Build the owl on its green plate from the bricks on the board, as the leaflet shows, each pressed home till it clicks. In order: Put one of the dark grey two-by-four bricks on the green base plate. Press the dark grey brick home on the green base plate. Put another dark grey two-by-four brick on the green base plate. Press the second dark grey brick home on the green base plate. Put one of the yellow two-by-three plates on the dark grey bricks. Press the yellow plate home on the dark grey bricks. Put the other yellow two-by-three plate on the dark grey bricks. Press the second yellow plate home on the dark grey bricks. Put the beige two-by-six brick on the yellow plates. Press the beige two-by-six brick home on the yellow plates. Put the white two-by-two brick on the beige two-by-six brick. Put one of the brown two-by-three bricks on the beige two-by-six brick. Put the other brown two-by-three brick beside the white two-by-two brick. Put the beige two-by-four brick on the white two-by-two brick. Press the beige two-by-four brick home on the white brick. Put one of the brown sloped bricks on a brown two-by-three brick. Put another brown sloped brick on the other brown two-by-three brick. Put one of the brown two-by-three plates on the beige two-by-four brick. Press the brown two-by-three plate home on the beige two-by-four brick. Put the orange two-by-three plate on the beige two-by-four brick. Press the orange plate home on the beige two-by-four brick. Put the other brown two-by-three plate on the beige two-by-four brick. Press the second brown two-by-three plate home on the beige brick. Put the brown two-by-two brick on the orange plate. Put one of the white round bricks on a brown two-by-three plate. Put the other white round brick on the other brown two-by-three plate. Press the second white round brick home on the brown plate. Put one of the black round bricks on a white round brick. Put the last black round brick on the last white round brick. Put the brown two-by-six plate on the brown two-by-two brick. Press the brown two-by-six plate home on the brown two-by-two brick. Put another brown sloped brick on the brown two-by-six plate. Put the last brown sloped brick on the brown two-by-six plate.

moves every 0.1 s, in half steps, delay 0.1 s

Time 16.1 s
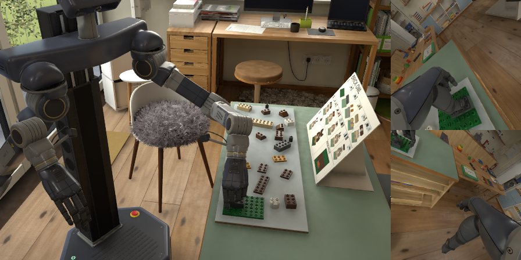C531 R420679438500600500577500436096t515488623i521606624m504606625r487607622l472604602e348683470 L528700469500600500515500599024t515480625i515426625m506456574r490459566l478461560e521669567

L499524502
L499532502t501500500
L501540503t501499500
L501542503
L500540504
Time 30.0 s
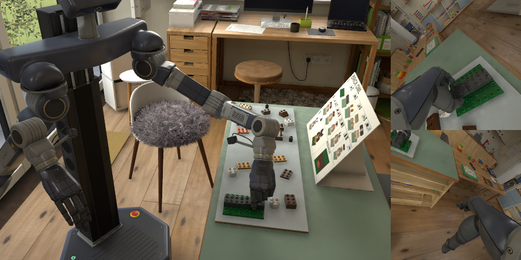C531 R420679437500600500577500436096t515488623i521606624m504606625r487607622l472604602e348683470 L550704473500600500516500599018t516475624i516430625m507455563r490457556l478458551e523666566

L500466496m500501507r501503503l501502505
L504468489m500502507r500502506l500501503
L509482471m500500506r500501504l501502503e507468467
L514498459m500500505l501502503
L510508474r500500502
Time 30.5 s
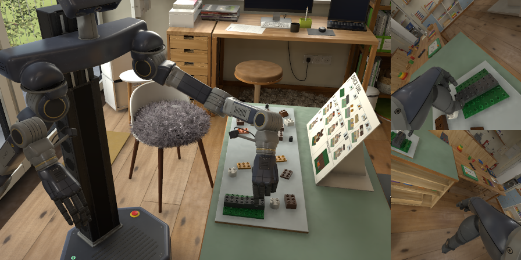C531 R420679438500600500577500436096t515488623i521606624m504606625r487607622l472604602e348683470 L551697470500600500516500599024t516480624i516426625m507457571r490460561l478460555e524661562

L502512492r500500502l500500502
L501516503t499500500r500500502
L498520503r500500502l500500501
L499522502r500500502l500500502
L499530502r500500502
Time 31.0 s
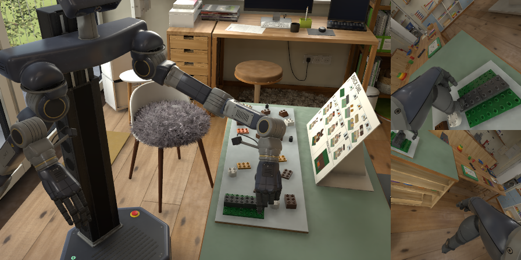C531 R420679438500600500577500436096t515488623i521606624m504606625r487607622l472604602e348683470 L552700466500600500516500599024t515480624i516426625m507457574r490460564l478461558e523660558

L498536503
L500542504t501499501
L502544505
L502542505
L501532507t501498501
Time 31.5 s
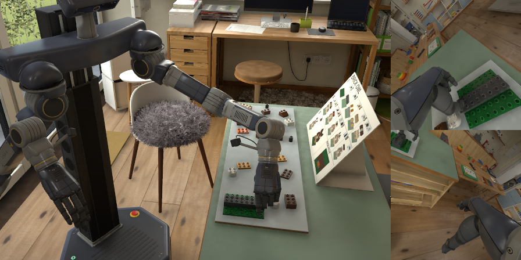C531 R420679438500600500577500436096t515488623i521606624m504606625r487607622l472604602e348683470 L552701465502600501516499599026t514482624i516426625m507457574r490460566l478461560e523659557

L501520507
L502504505t502498501
L500490504
L497478505
L490472506t499500500
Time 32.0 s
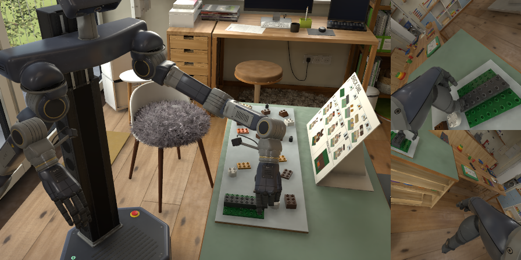C531 R421679437500600500577500436096t515488623i521606624m504606625r487607622l472604602e348683470 L552700466501600502516498599024t516480625i516426625m507457574r490460566l478461560e523659557

L479480504
L472490505t499501499
L469500506
L469508506e499512513
L479512504e500508509
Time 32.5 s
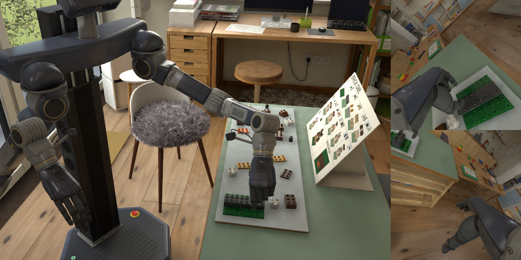C531 R420679438500600500577500436096t515488623i521606624m504606625r487607622l472604602e348683470 L547696466501600500516500599024t515480624i516426625m507457574r490460566l478461560e523661561

L492514502
L499518502
L499520502
L499520502
L499524502
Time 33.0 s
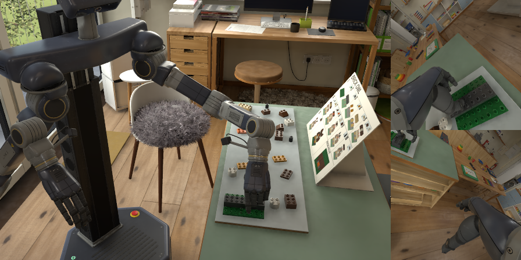C531 R420679438500600500577500436096t515488623i521606624m504606625r487607622l472604602e348683470 L544701467500600500516500599025t515481624i516426625m507457574r490460566l478461560e523664562

L501534503t500499501
L500540504
L502542505t501498501
L502540505t501498501
L502532505
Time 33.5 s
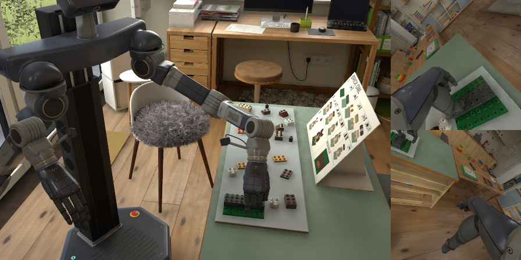C531 R420679438500600500577500436096t515488623i521606624m504606625r487607622l472604602e348683470 L544701466501600501516499599025t514482624i516426625m507457574r490460566l478461560e522663561

L502520505t501498501
L500504504
L501488503t501498501
L499468502t501499501
L498452503
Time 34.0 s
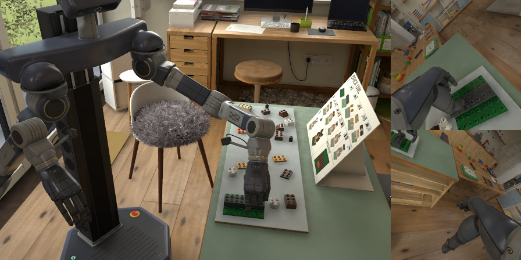C531 R421679437500600500577500436096t515488623i521606624m504606625r487607622l472604602e348683470 L544700467500600502516498599024t515480625i516426625m507457574r490460566l478461560e523663561

L498466503t500501499
L499486502
hold
hold
hold
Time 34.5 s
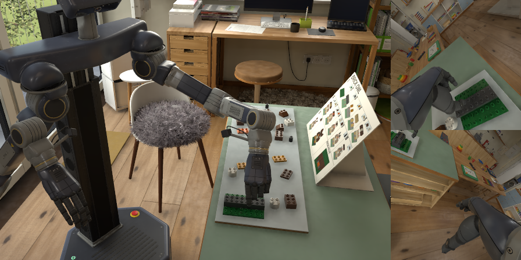C531 R420679438500600500577500436096t515488623i521606624m504606625r487607622l472604602e348683470 L544693467500600500516500599024t516480624i516426625m507457574r490460566l478461560e524661561

hold
Lt499501500i499498500
Lt499508502i499490502
Lt499519502i499479501
Lt500526500i500475499
Lt501523497i501480497
hold
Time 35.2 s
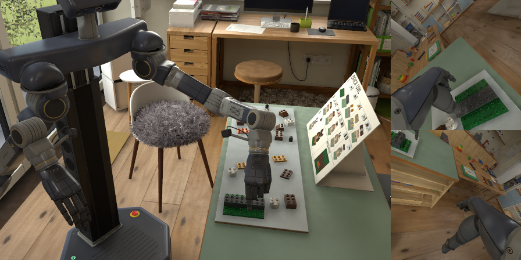C531 R420679438500600500577500436096t515488623i521606624m504606625r487607622l472604602e348683470 L544693467500600500516500599053t514499626i514405626m507457574r490460566l478461560e524661561

hold
hold
hold
L500482504t500492501i500508501e505488503
L503468511500496500500t500488501i500512501e509484509
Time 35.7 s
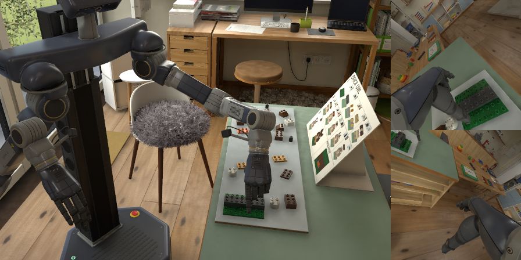C531 R420679438500600500577500436096t515488623i521606624m504606625r487607622l472604602e348683470 L544693467500600500516500599071t515512623i515396624m507457574r490460566l478461560e524661561

L517472535500482500500t500486501i500511500e510496531
L528486561500468500500t500489497i500506498
L539492582499454502500t500489490i500508488
L544496589499442502500t500495493i500505492
L542500588500438500500t500498495i500503492
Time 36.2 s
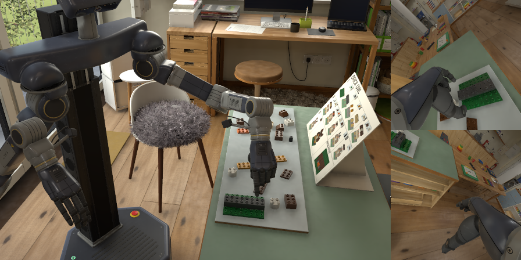C531 R420679438500600500577500436096t515488623i521606624m504606625r487607622l472604602e348683470 L550688478500600500492500600042t516493621i515414623m507457574r490460566l478461560e526663573

L541502583501438498500t500498498i500501500e491518561
L539502577500438500500t500490497i501508499m500500498r500500498l501499498
L538504576502438501500t499497499i500503500m499500500r500500499l501500500
L536508575502438501500t500493499i500507498m500500498r500500498l501499498
L537510573500436500500t501490498i501510497m500500497r500500497l500500497
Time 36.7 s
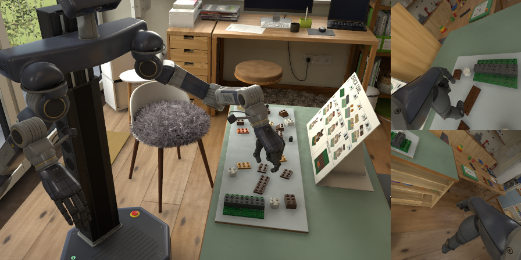C531 R420679438500600500577500436096t515488623i521606624m504606625r487607622l472604602e348683470 L562689501500600500437500578030t515485614i516422616m506457573r490460565l479461559e522669589

L537514573500436500500t501488498i501511497l501500497e487514523
L538516576503438499500t499508499i499491499m500500503r500500503l500500502
L540520580503438499500t499512499r500500502
L541522583500438500500i499489500r500500502l500500502
L541528583500442500500r500500501l500500501e488512514
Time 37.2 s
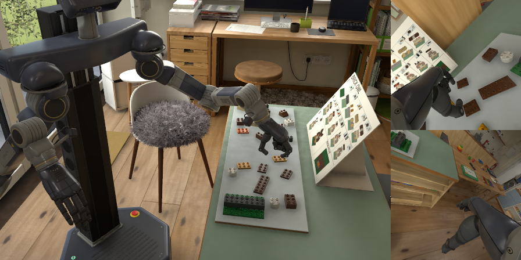C531 R420679438500600500577500436096t515488623i521606624m504606625r487607622l472604602e348683470 L573693522500600500404500527030t515484613i515421614m506457574r490460565l479461559e518674596

L538532579502450501500e489508515
L525534553502468501500t500501500
L512532527501484498500
L504518509501492498500
hold
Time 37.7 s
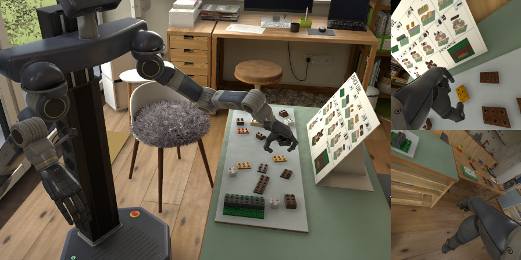C531 R420679438500600500577500436096t515488623i521606624m504606625r487607622l472604602e348683470 L581702539500600500401500489036t515488612i515418613m506457574r490460566l479461560e514677598

hold
L497500501
hold
hold
hold
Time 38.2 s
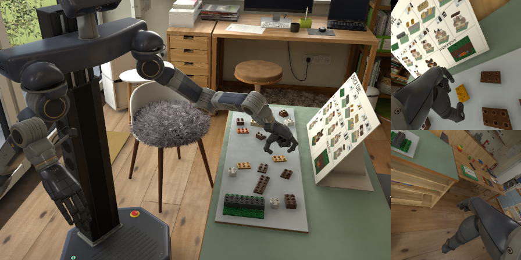C531 R420679438500600500577500436096t515488623i521606624m504606625r487607622l472604602e348683470 L582703539500600500401500488036t515489612i515418613m506457574r490460566l479461560e514678598

hold
hold
hold
L498498499
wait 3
L501518503
L502536501
L502536501
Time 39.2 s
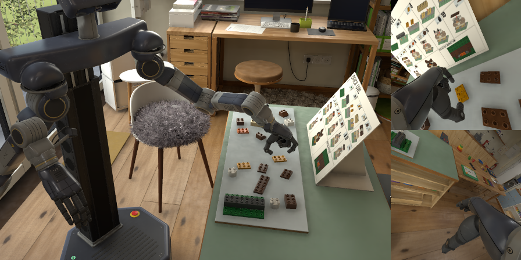C531 R420679438500600500577500436096t515488623i521606624m504606625r487607622l472604602e348683470 L582704539500600500401500488036t515489612i515418613m506457574r490460566l479461560e513678598

L499528502
L496516503
L497504501
hold
hold
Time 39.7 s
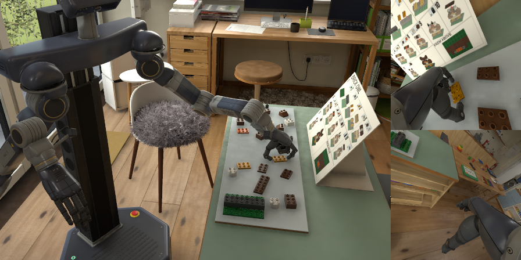C531 R420679438500600500577500436096t515488623i521606624m504606625r487607622l472604602e348683470 L582710539501600500401501488036t515488612i515417613m506457574r490460566l479461560e511681598

Lt501495495i501505495
hold
Li501505496
Lt501496499i501504499
Lt501495499i501504499
Li500505500
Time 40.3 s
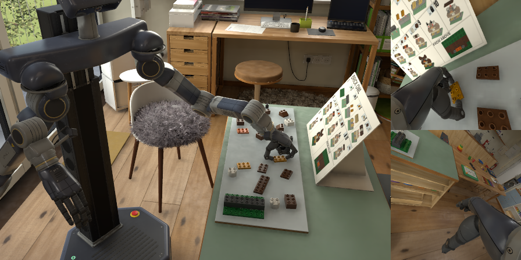C531 R420679438500600500577500436096t515488623i521606624m504606625r487607622l472604602e348683470 L582711539500600500401500488028t516483607i516424608m506457574r490460566l479461560e511681598

Lt500499499i500502499
Lt499497499i500504498m500500498r500500498l500500498
Lt500495499i501505498m500500497r500500497l501500497
Lm500500497r500500497
Lm500500497r500500497l501499497
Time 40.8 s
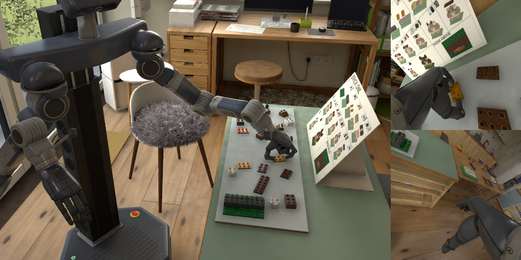C531 R420679438500600500577500436096t515488623i521606624m504606625r487607622l472604602e348683470 L582711539500600500401500488026t516482607i516425607m506457573r490460564l479461558e511681598

Lm500500497r500500497
hold
Lm500500497r500500497l500500498
hold
L499496502m500500497r500499497l500500498
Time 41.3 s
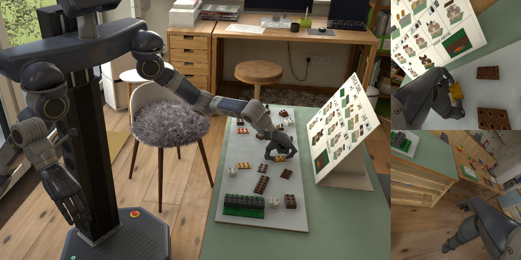C531 R420679438500600500577500436096t515488623i521606624m504606625r487607622l472604602e348683470 L582710539500600500401500488026t516482607i517425608m506456568r490460559l479460554e511681598

L499494502
L499488502m500500497l500499498
L500484500
L497478498500502500500m500499498r499499499
L492470493500508500500e511484504
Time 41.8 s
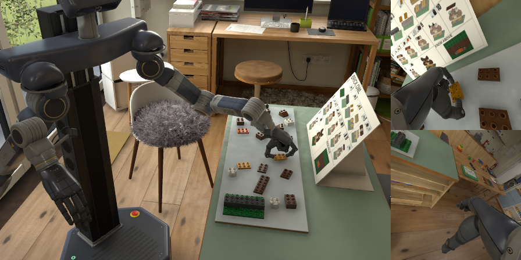C531 R420679438500600500577500436096t515488623i521606624m504606625r487607622l472604602e348683470 L582708539500600500401500488026t516482607i517425608m506456564r490459557l478459551e512680598

L480464478500520500500e513484505
L462464453500536500500r500498499l500499500e509490500
L450468438500548500500e506494497
L446476433500554500500e506494497
L446484433499558502500
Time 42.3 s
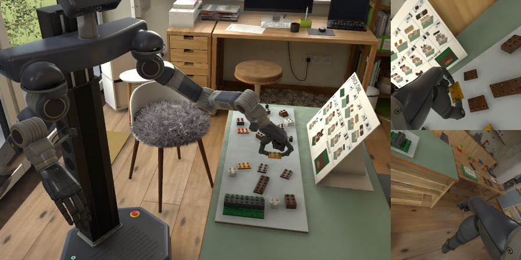C531 R420679438500600500577500436096t515488623i521606624m504606625r487607622l472604602e348683470 L573699528501600500402500519027t516482607i517425608m506455563r490457556l478458551e514677598

L448488437499560502500
L451490440500558500500
L452492443500558500500
L453494441499560502500e514486492
L454496442497558501500e516484488
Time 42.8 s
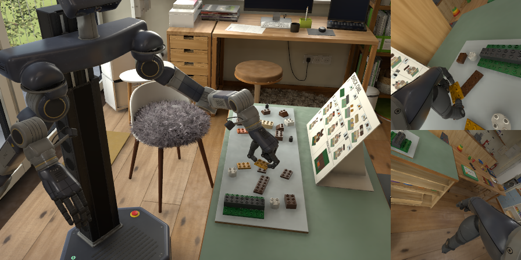C531 R420679438500600500577500436096t515488623i521606624m504606625r487607622l472604602e348683470 L559696510500600501428500569027t516482607i517425608m506455563r490457556l478458551e516676596

L453498441497558501500
L451500440499560502500
L450502438500558500500
L447504436500558500500
L446506433499556502500
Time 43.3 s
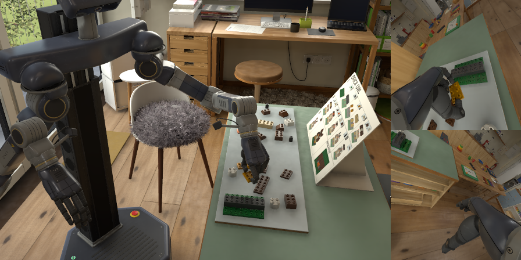C531 R420679438500600500577500436096t515488623i521606624m504606625r487607622l472604602e348683470 L546697492500600501476499597027t516482607i517425608m506455563r490457556l478458551e521672589

L445508430497552501500e512482442
L453512441498542499500
L469516465500526500500
L484512484500512500500
L493506496
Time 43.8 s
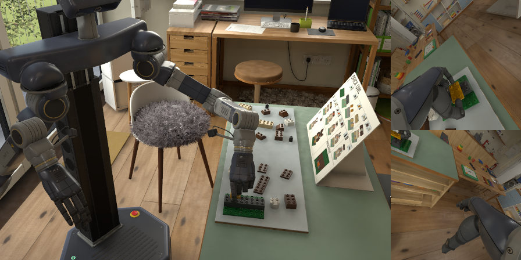C531 R420679437500600500577500436096t515488623i521606624m504606625r487607622l472604602e348683470 L534700477500600501515499599027t516482607i517425608m506455563r490457556l478458551e523668575

L499502502497500501500
hold
L499498502
hold
hold
hold
